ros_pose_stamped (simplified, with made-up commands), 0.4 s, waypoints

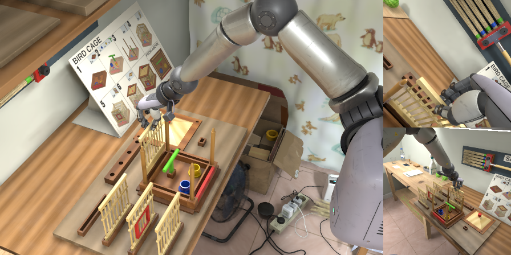R 579 -284 202, 1 -1 -100, 98 -20 1, 3, tips 13 31 104, 19 46 105, 5 46 105, -8 29 54. Base. Camera 278 583 1019, 15 -73 -67, -98 -21 0
pose: {position: {x: 0.5792, y: -0.2842, z: 0.2021}, orientation: {x: 0.773, y: 0.634, z: 0.002, w: 0.005}}
gripper: {position: 0.0025}
thumb: {thumb_x: 0.0128, thumb_y: 0.0305, thumb_z: 0.1041}
index: {index_x: 0.0195, index_y: 0.0456, index_z: 0.1055}
middle: {middle_x: 0.0051, middle_y: 0.0457, middle_z: 0.1051}
ring: {ring_x: -0.0080, ring_y: 0.0294, ring_z: 0.0539}
base: {forward: 0.0000, left: 0.0000, turn_left: 0.000}

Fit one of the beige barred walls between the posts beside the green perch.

pose: {position: {x: 0.5681, y: -0.2823, z: 0.2015}, orientation: {x: 0.772, y: 0.635, z: 0.012, w: 0.009}}
gripper: {position: 0.0000}
thumb: {thumb_x: 0.0149, thumb_y: 0.0507, thumb_z: 0.0949}
index: {index_x: 0.0173, index_y: 0.0346, index_z: 0.1007}
middle: {middle_x: 0.0044, middle_y: 0.0359, middle_z: 0.1001}
ring: {ring_x: -0.0081, ring_y: 0.0302, ring_z: 0.0532}
base: {forward: -0.0002, left: 0.0000, turn_left: 0.000}
